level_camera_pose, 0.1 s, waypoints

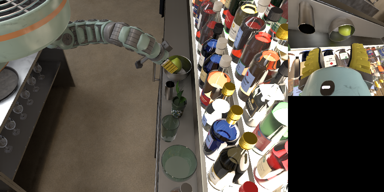R 101 693 722, 50 78 38, -47 -13 87, 64. Camera 2117, 0 79 61, 100 -1 0
R525673431550578538453487587064

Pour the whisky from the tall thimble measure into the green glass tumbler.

R515681422564569532461493592063
